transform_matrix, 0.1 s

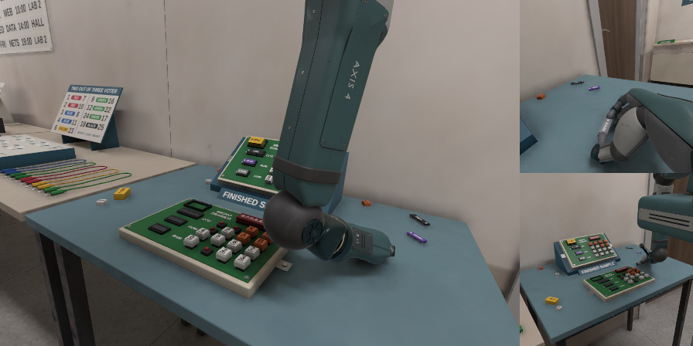R 528 -191 0, 70 24 -67, 33 -95 0, 18, tips 17 24 107, 17 69 108, 6 43 74. Base. Camera 63 -249 272, 82 50 -29, 53 -85 5
matrix: 0.631 0.326 0.704 0.528 0.219 -0.945 0.242 -0.191 0.744 0.001 -0.668 0.000; gripper: 0.018; thumb: 0.017 0.024 0.107; index: 0.017 0.069 0.108; middle: 0.006 0.043 0.074
base: 0.000 0.000 0.000

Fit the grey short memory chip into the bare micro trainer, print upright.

matrix: 0.657 0.342 0.672 0.527 0.241 -0.940 0.243 -0.191 0.714 0.002 -0.700 0.000; gripper: 0.013; thumb: 0.018 0.026 0.107; index: 0.018 0.064 0.108
